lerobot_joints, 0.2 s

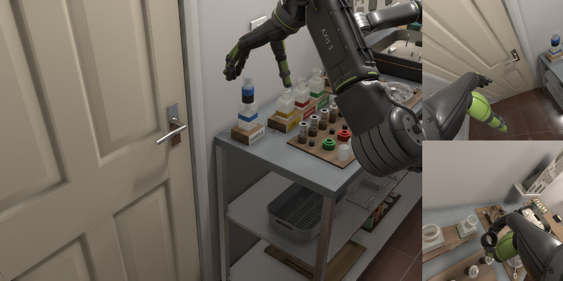R joints 111 60 -111 108 -118 96 -68, 497 -379 177, 7 -1 -100, 42 -91 4, 33, tips 15 24 124, 23 72 125, 6 72 125, -10 42 57, -22 42 51. L joints 131 60 -86 91 92 -97 31, 464 338 442, 0 0 -100, -100 0 0, 96, tips 15 12 123, 21 -106 124, 4 -106 125, -13 -107 122, -28 -104 102. Torso joints 458. Base. Camera 104 1101 831, 45 -71 -54, -85 -52 -4
{"right_j1.pos": 111.3, "right_j2.pos": 59.9, "right_j3.pos": -111.1, "right_j4.pos": 108.0, "right_j5.pos": -118.5, "right_j6.pos": 96.1, "right_j7.pos": -68.5, "right_grip.pos": 35, "right_thumb_x.pos": 15.3, "right_thumb_y.pos": 23.6, "right_thumb_z.pos": 124.0, "right_index_x.pos": 23.5, "right_index_y.pos": 72.2, "right_index_z.pos": 125.3, "right_middle_x.pos": 6.3, "right_middle_y.pos": 71.8, "right_middle_z.pos": 124.9, "right_ring_x.pos": -9.6, "right_ring_y.pos": 41.6, "right_ring_z.pos": 56.8, "right_little_x.pos": -21.6, "right_little_y.pos": 41.8, "right_little_z.pos": 51.4, "left_j1.pos": 130.9, "left_j2.pos": 60.2, "left_j3.pos": -86.0, "left_j4.pos": 90.7, "left_j5.pos": 92.1, "left_j6.pos": -97.4, "left_j7.pos": 30.9, "left_grip.pos": 100, "left_thumb_x.pos": 15.0, "left_thumb_y.pos": 12.0, "left_thumb_z.pos": 123.1, "left_index_x.pos": 21.1, "left_index_y.pos": -105.6, "left_index_z.pos": 124.2, "left_middle_x.pos": 4.0, "left_middle_y.pos": -106.2, "left_middle_z.pos": 125.3, "left_ring_x.pos": -12.5, "left_ring_y.pos": -106.9, "left_ring_z.pos": 121.5, "left_little_x.pos": -28.1, "left_little_y.pos": -104.4, "left_little_z.pos": 102.2, "t1.pos": 458.0, "forward.pos": 0.0, "left.pos": 0.0, "turn_left.pos": 0.0}

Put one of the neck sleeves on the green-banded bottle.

{"right_j1.pos": 110.7, "right_j2.pos": 56.5, "right_j3.pos": -110.0, "right_j4.pos": 101.7, "right_j5.pos": -119.8, "right_j6.pos": 92.6, "right_j7.pos": -72.4, "right_grip.pos": 19, "right_thumb_x.pos": 16.3, "right_thumb_y.pos": 34.4, "right_thumb_z.pos": 122.0, "right_index_x.pos": 22.7, "right_index_y.pos": 66.2, "right_index_z.pos": 124.3, "right_middle_x.pos": 6.3, "right_middle_y.pos": 67.0, "right_middle_z.pos": 123.7, "right_ring_x.pos": -10.6, "right_ring_y.pos": 42.6, "right_ring_z.pos": 55.8, "right_little_x.pos": -21.4, "right_little_y.pos": 41.9, "right_little_z.pos": 51.2, "left_j1.pos": 130.9, "left_j2.pos": 60.2, "left_j3.pos": -85.9, "left_j4.pos": 90.8, "left_j5.pos": 92.2, "left_j6.pos": -97.4, "left_j7.pos": 31.0, "left_grip.pos": 100, "left_thumb_x.pos": 15.0, "left_thumb_y.pos": 12.0, "left_thumb_z.pos": 123.1, "left_index_x.pos": 21.1, "left_index_y.pos": -105.6, "left_index_z.pos": 124.2, "left_middle_x.pos": 4.0, "left_middle_y.pos": -106.2, "left_middle_z.pos": 125.3, "left_ring_x.pos": -12.5, "left_ring_y.pos": -106.9, "left_ring_z.pos": 121.5, "left_little_x.pos": -28.1, "left_little_y.pos": -104.4, "left_little_z.pos": 102.2, "t1.pos": 458.0, "forward.pos": -0.3, "left.pos": -0.1, "turn_left.pos": 0.0}
